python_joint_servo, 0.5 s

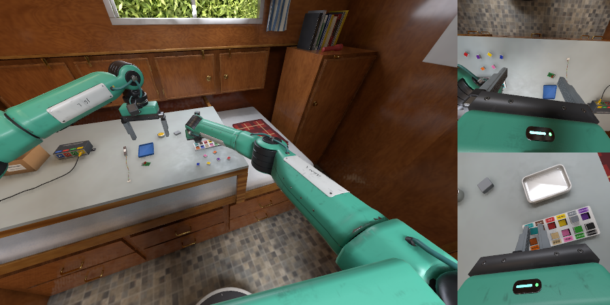R joints 78 -4 -84 37 -128 57 47, 878 31 50, 59 3 -81, 5 -100 -1, 18. L joints 95 33 -81 82 -87 102 -130, 670 192 245, 0 0 -100, 0 100 0, 110. Torso joints 642. Camera 140 -13 580, 74 -14 -66, -18 -98 0
right.servo_j([1.363, -0.065, -1.470, 0.649, -2.234, 0.994, 0.822])
right.gripper.move(0.018)
left.servo_j([1.662, 0.578, -1.412, 1.433, -1.526, 1.786, -2.276])
left.gripper.move(0.110)
torso.move(0.642)

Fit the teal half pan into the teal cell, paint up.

right.servo_j([1.349, -0.086, -1.451, 0.595, -2.184, 0.923, 0.666])
right.gripper.move(0.013)
